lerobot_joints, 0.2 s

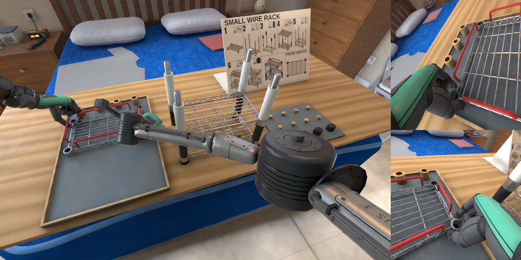R joints 75 -15 -93 58 26 -69 118, 547 236 213, 17 39 -91, 92 -39 0, 10, tips 15 29 124, 15 64 126, 7 44 68, -10 40 60, -21 40 54. L joints 50 49 -17 47 79 -71 -49, 577 503 215, -6 -12 -99, -92 40 1, 10, tips 16 -28 124, 15 -62 125, 6 -44 68, -9 -40 61, -20 -39 55. Torso joints 231. Base. Head 6 39. Camera 145 9 682, 68 8 -73, 10 -100 -1
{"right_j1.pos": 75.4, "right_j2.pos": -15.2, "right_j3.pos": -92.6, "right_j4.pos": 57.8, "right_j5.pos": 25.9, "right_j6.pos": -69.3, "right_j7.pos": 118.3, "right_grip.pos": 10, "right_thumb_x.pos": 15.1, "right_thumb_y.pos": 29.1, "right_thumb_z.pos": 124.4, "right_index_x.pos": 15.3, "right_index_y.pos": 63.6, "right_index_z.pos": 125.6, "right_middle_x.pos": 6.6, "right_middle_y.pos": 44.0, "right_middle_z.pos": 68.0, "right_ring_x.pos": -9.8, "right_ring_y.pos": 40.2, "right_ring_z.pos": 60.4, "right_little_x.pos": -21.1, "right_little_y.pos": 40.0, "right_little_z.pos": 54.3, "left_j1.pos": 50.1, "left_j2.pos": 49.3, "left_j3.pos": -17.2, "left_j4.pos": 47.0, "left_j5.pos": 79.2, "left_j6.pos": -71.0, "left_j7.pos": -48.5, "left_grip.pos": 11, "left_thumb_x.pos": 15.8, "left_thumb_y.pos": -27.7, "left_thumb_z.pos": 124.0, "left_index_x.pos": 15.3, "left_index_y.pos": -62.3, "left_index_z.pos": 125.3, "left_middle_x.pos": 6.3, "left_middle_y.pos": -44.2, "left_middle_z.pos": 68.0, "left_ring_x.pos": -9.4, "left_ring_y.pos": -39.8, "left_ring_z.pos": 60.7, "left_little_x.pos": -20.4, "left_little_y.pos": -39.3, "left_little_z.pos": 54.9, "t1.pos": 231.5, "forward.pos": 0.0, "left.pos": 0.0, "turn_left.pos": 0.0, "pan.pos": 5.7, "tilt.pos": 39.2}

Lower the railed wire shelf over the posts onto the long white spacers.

{"right_j1.pos": 75.9, "right_j2.pos": -14.9, "right_j3.pos": -92.1, "right_j4.pos": 58.6, "right_j5.pos": 26.2, "right_j6.pos": -70.0, "right_j7.pos": 118.1, "right_grip.pos": 0, "right_thumb_x.pos": 16.4, "right_thumb_y.pos": 39.1, "right_thumb_z.pos": 121.8, "right_index_x.pos": 16.5, "right_index_y.pos": 54.3, "right_index_z.pos": 123.1, "right_middle_x.pos": 6.6, "right_middle_y.pos": 43.9, "right_middle_z.pos": 65.5, "right_ring_x.pos": -9.8, "right_ring_y.pos": 40.7, "right_ring_z.pos": 57.8, "right_little_x.pos": -20.9, "right_little_y.pos": 40.2, "right_little_z.pos": 53.1, "left_j1.pos": 50.3, "left_j2.pos": 49.7, "left_j3.pos": -17.2, "left_j4.pos": 47.7, "left_j5.pos": 79.2, "left_j6.pos": -71.6, "left_j7.pos": -47.9, "left_grip.pos": 0, "left_thumb_x.pos": 16.3, "left_thumb_y.pos": -44.2, "left_thumb_z.pos": 119.5, "left_index_x.pos": 17.8, "left_index_y.pos": -46.2, "left_index_z.pos": 119.8, "left_middle_x.pos": 6.3, "left_middle_y.pos": -44.2, "left_middle_z.pos": 64.9, "left_ring_x.pos": -9.4, "left_ring_y.pos": -39.8, "left_ring_z.pos": 58.5, "left_little_x.pos": -20.4, "left_little_y.pos": -39.3, "left_little_z.pos": 52.9, "t1.pos": 231.5, "forward.pos": 0.0, "left.pos": -0.1, "turn_left.pos": 0.0, "pan.pos": 5.6, "tilt.pos": 39.2}
